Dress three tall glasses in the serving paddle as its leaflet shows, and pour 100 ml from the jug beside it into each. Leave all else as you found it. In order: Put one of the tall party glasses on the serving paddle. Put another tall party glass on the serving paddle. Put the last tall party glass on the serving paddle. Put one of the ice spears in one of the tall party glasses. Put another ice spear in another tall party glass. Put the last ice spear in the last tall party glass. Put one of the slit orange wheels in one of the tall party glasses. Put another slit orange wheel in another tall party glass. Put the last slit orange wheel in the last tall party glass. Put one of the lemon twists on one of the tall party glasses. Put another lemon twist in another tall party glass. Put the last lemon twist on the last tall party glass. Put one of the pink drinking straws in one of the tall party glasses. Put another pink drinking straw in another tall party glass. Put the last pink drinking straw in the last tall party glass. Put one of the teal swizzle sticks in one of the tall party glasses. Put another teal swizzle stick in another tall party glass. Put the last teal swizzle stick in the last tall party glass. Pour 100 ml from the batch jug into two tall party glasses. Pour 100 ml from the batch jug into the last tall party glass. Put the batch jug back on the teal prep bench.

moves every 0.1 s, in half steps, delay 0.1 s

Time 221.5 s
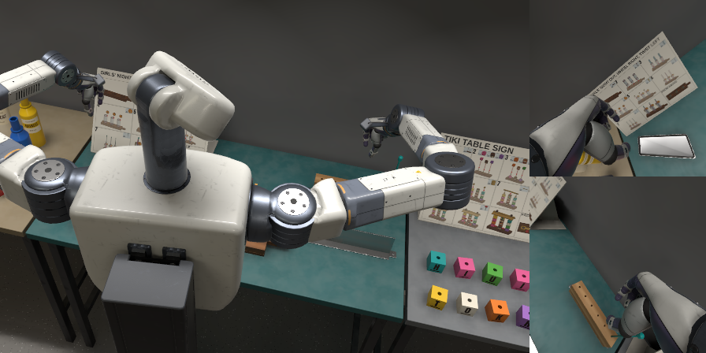C545 R596748536497600500478499598017t515524624i515570625m506543574r490541566l479539560e605678435 L388741555500600500477500403027t515482624i515424626m507456574r490460566l479461559e340683461

R603502522
R595502519500500496500e481514544
R567510515e481512544
R540516509
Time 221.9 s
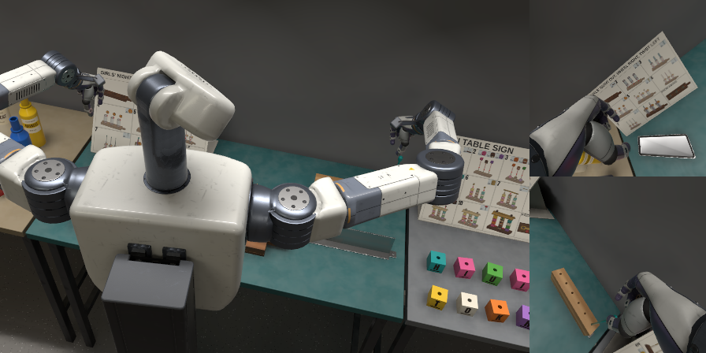C545 R617749540499600500478500598017t515524624i515570625m506543574r490541566l479539560e602682442 L388741555500600500477500403027t515482624i515424626m507456574r490460566l479461559e340683461

R514514503
hold
R500500500
hold
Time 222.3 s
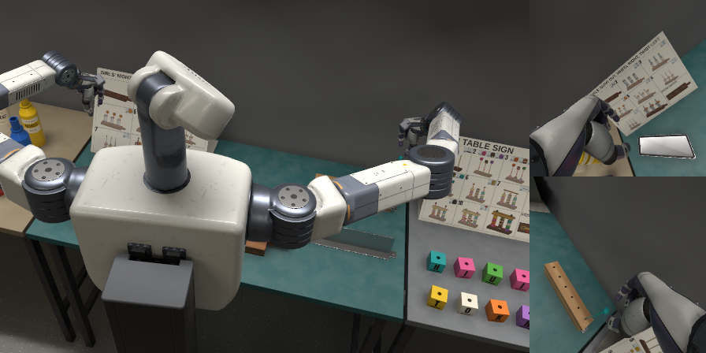C545 R622751542499600500478500598017t515524624i515570625m506543574r490541566l479539560e600684446 L388741555500600500477500403027t515482624i515424626m507456574r490460566l479461559e340683461

hold
hold
hold
R500514500
R502526501
